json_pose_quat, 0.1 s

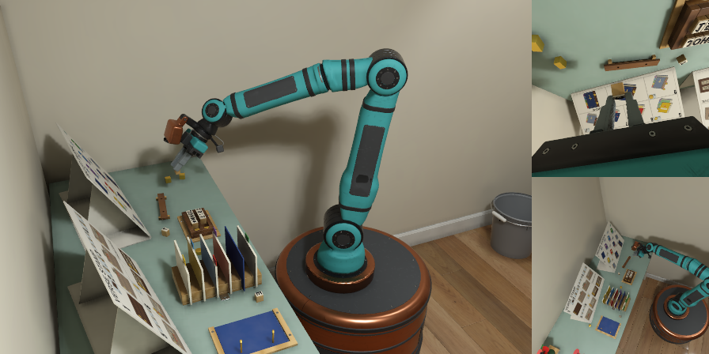R 586 -240 131, 69 -3 -72, 3 100 -1, 19. Camera 983 1247 960, -38 -78 -50, -90 44 -1
{"arm": {"position": [0.586, -0.240, 0.131], "rotation": [0.373, 0.011, 0.928, -0.011], "gripper": 0.019}}

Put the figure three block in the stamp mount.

{"arm": {"position": [0.582, -0.177, 0.133], "rotation": [0.366, -0.189, 0.908, 0.074], "gripper": 0.000}}
